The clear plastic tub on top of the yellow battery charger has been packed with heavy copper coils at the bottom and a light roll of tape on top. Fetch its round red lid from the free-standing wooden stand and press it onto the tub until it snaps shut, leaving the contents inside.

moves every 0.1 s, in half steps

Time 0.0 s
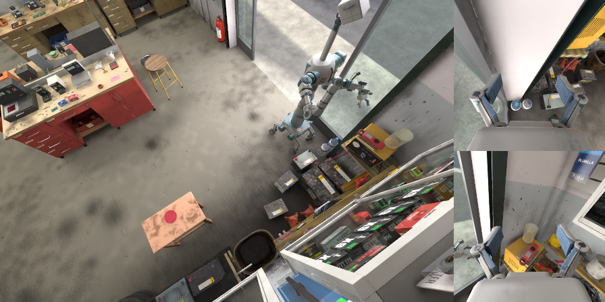C565 R734800505596507472476469408096e647861491 L821947564523550416408483465096e740942643

R499496504 L499498502
B499497500
B497489501
B493478501
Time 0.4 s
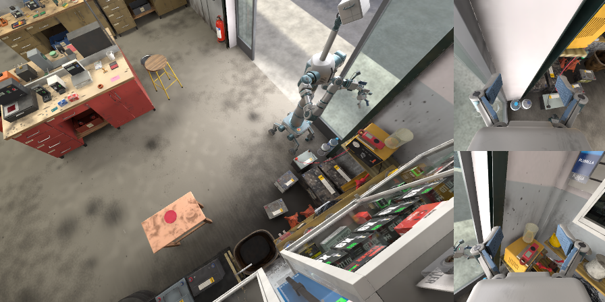C565 R734800506596507473476468408096e646861491 L820947564522550416408483465096e738942642

R486498497 B490466502
B487456502
B484448503
B482443503
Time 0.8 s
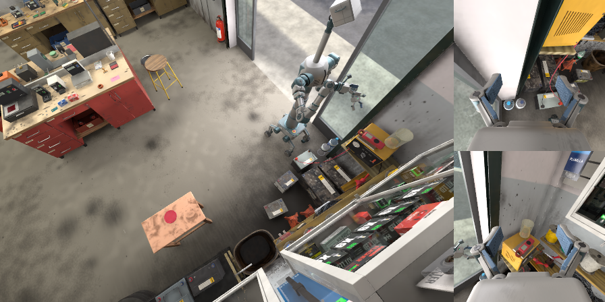C565 R714800498596507473476469408096e627862484 L801947557523550417408483464096e720942636

B481439503
L499496502 B480438503
B480438503
B481440503
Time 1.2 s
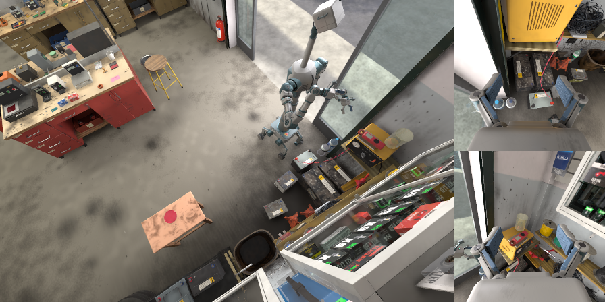C565 R687800488596507474477469408096e604862474 L774946548524550417408483463096e694942626

B483443503
B484449503
B486457502
B489466501
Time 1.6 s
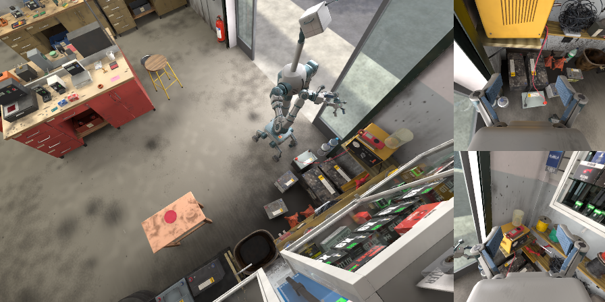C565 R667800479597507475478469407096e584861465 L753946540525550417409484463096e673942619

B493476501
B496487501
B499495500
B499497500
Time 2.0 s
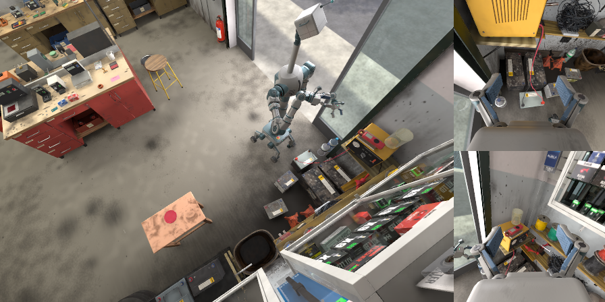C565 R663800478597507475478469407096e579860462 L749946539525550417409483462096e667942616

B498494500
B497490500
B496486500
B495482500
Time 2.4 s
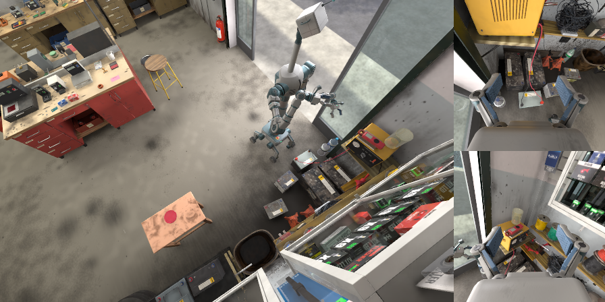C565 R661800478597507475478468408096e574861461 L746947539525550417409483463096e663942615

B493479500
B492476500
B491474500
B491471500
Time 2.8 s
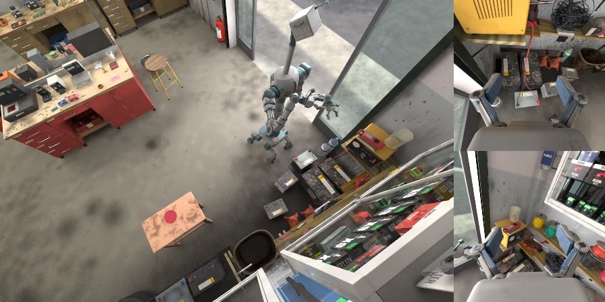C565 R649800473597507475478469408096e563862457 L735947533525550417409483463096e652942610

B490469500
B489465500
B487462500
B486459500
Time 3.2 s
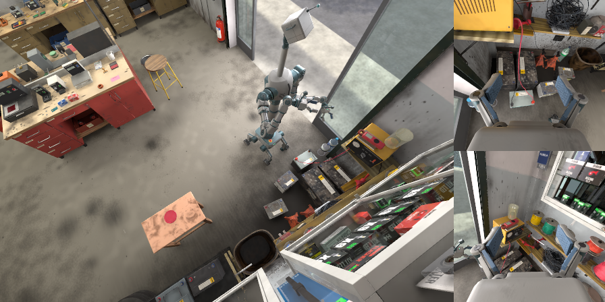C565 R635800467597507475478469408096e549861451 L720947528525550417409483463096e638942605

B486456500
B485453500
B484450500
B483448500
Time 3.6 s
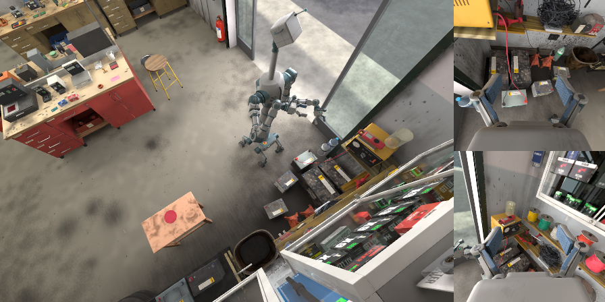C565 R614800459597507475478469408096e530862444 L700947520525550417409483463096e619942597

B483446500
B482444500
B481441500
B481439501
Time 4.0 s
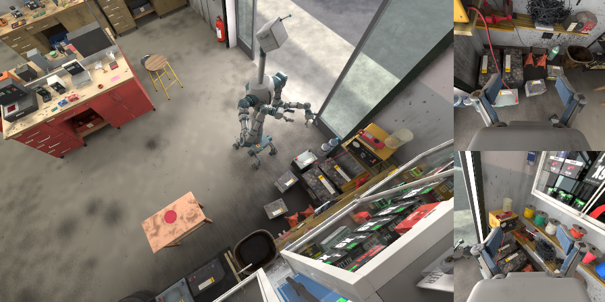C565 R590800450597507475478469408096e506861435 L676947511525550417409483463096e595942588

B480437501
B479436500
B478434500
B478433500
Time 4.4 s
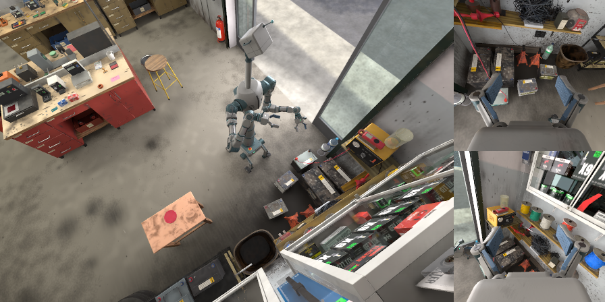C565 R563800439597507475478469408096e480861424 L649947500525550417409483462096e568942578

B478431500
B478430500
B477429500
B477428500
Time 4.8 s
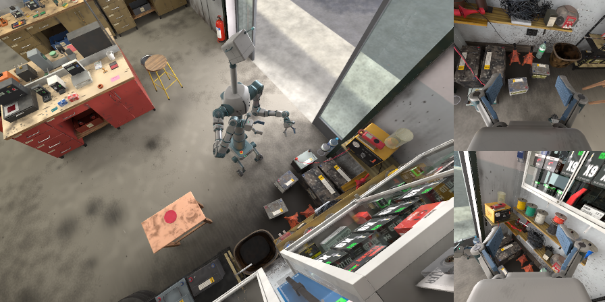C565 R533800428597507475478469408096e450861413 L619947489525550417409483462096e539942566

B477427500
B477427500
B476427500
B476427500
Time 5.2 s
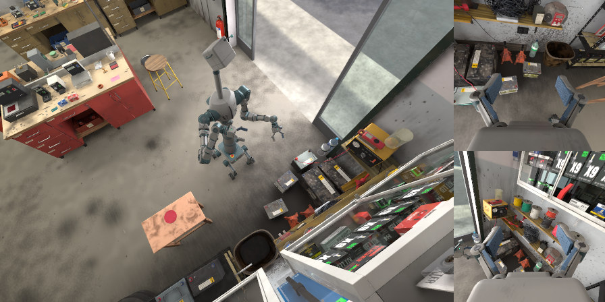C565 R502800416597507475478469407096e420861401 L588947476525550417409483462096e508942554

B476426500
B476426500
B476426500
B476427500
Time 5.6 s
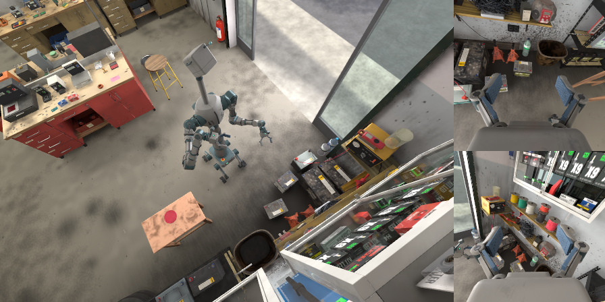C565 R471800404597507475478469408096e389861388 L557947464525550417409483462096e477942542

B476427500
B477428500
B477428500
B477429500
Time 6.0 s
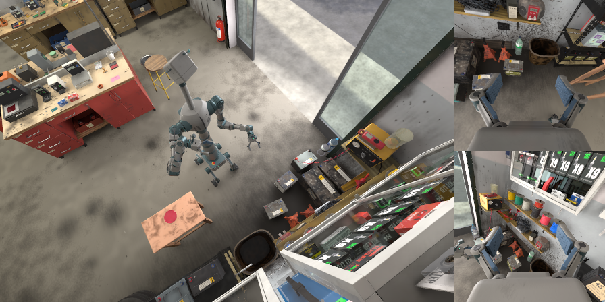C565 R441800392597507475478469407096e358861377 L526947452525550417409483462096e447942530

B478431500
B479433500
B479433500
B479435500
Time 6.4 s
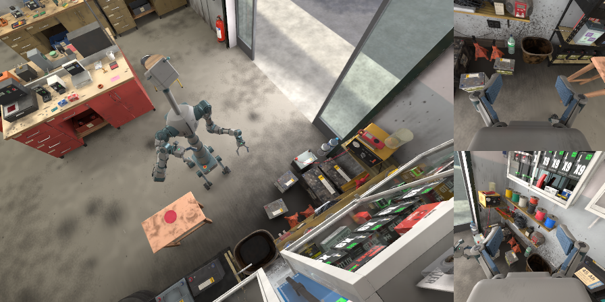C565 R412800380597507475478469407096e329861365 L498947441525550417409483462096e418942519

B479437500
B480438500
B481440500
B481442500
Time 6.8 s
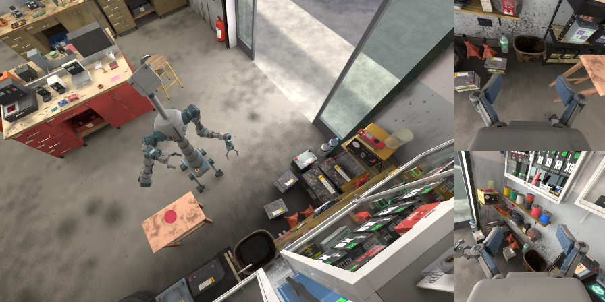C565 R386800370597507475478469407096e303861355 L472946431525550417409483462096e392942509

B482445500
B483447500
B484449500
B484452500
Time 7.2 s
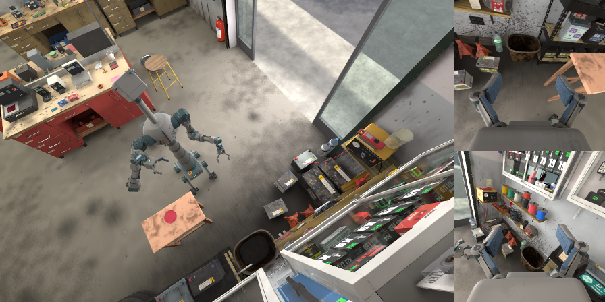C565 R364800361597507475478469407096e281861346 L450946422525550417409483462096e369942500

B485455500
B486457500
B487460500
B488463500
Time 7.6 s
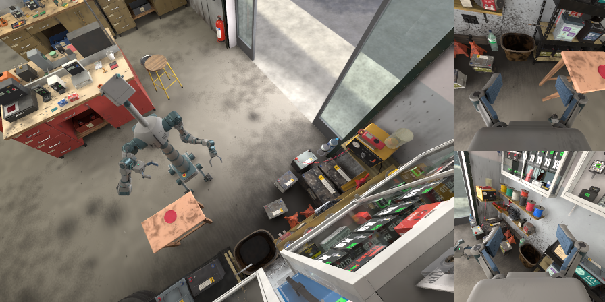C565 R346800355597507475478469407096e263861339 L432946415525550417409483462096e351942493

B489466500
B490469500
B491472500
B492475500
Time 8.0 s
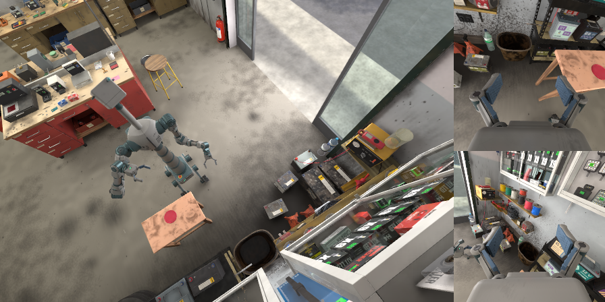C565 R333800350597507475478469407096e249861334 L420946410525550417409483462096e338942488

B493478501
B495482500
B496485500
B496489500
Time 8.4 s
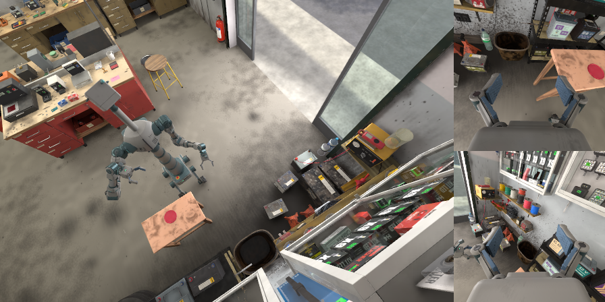C565 R326800346597507475478469407096e242861331 L412946408525550417409483462096e330942484

B497492500
B498495500
hold
hold
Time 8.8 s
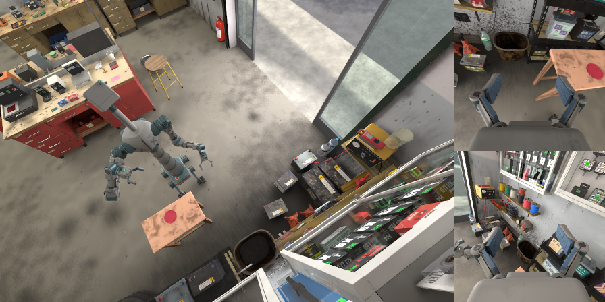C565 R325800346597507475478469407096e239861330 L411946407525550417409483462096e327942484

hold
R500500504 L501500503
R499510504e492514499 L499510502e494512483
R497526503e490526498 L497526501e489528472
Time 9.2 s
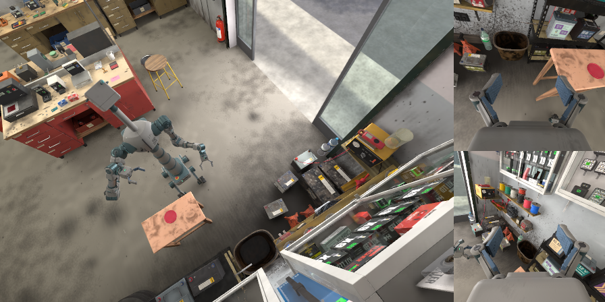C565 R325802347597507475478469407096e238862330 L411949407525550417409483462096e327943483

R497540501e492540499 L497540501e489540472
R499548502e492548499 L499548502e491542475
R501550503e492550499 L501552503e492540477
R499542504e494544500 L499542502e494538478
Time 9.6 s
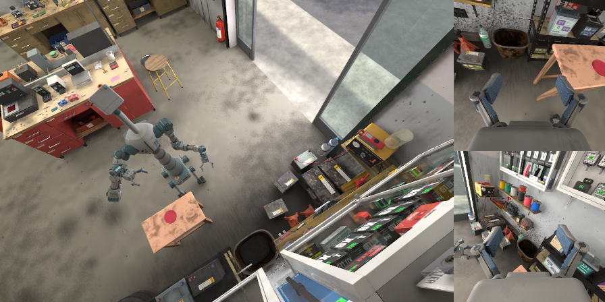C565 R325813346597507475478469407096e236872330 L411960407525550417409483462096e324951478

R499536504e496538499 L499536502e495538479
R500528504e503532499 L499528502e498538478
R500514504e504520500 L499514502e499526476
L501500503e500508483
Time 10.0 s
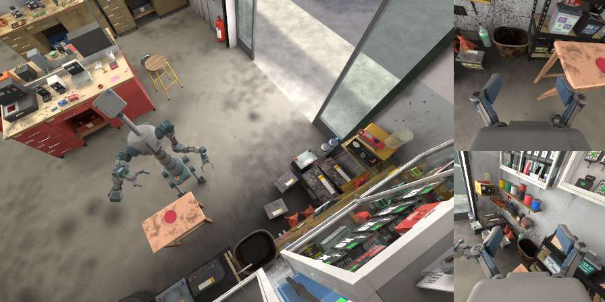C565 R325818346597507475478469407096e236878329 L411965407525550417409483462096e323959473

hold
hold
hold
hold
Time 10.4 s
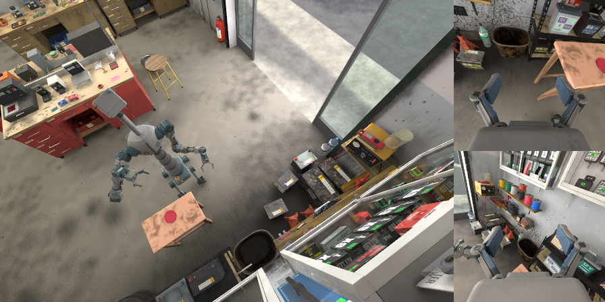C565 R325818346597507475478469407096e236878329 L411964407525550417409483462096e323958472

R502500505500498500500
R507504509500494500500
R516512519501486503500e500512500
R525522529503478503500e500520500
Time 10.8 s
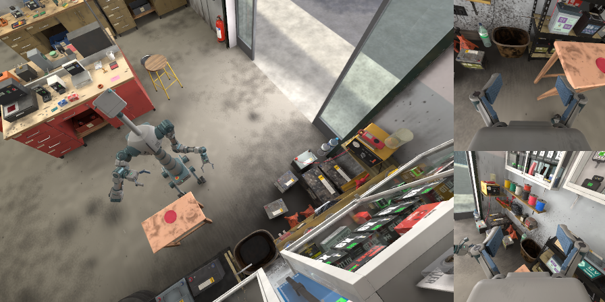C565 R327820349598508482485469406096e236879329 L411965407525550417409483462096e323959472

R530530540506470502500e499526502
R533536547509464499500e497534503
R533538554513458494500e498540506
R529536559519454490500e495548507
